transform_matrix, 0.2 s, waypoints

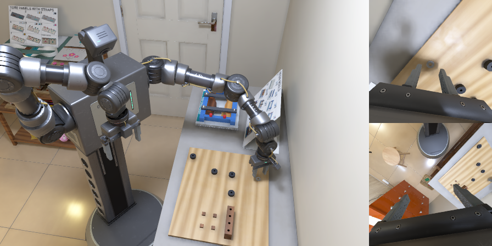R 364 -131 494, 0 0 -100, 0 100 0, 110. L 603 426 59, 0 0 -100, -45 -89 0, 44. Base. Camera 1041 -512 1282, -52 52 -67, 71 70 -1
right matrix: -1.000 -0.001 -0.001 0.364 -0.001 1.000 0.001 -0.131 0.001 0.001 -1.000 0.494; gripper: 0.110
left matrix: 0.893 -0.450 0.002 0.603 -0.450 -0.893 -0.001 0.426 0.002 0.000 -1.000 0.059; gripper: 0.044
base: 0.000 0.000 0.000

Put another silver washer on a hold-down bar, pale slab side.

right matrix: -1.000 0.000 0.000 0.364 0.000 1.000 0.001 -0.130 0.000 0.001 -1.000 0.494
left matrix: 0.864 -0.503 0.002 0.603 -0.503 -0.864 -0.001 0.427 0.002 0.000 -1.000 0.042; gripper: 0.038
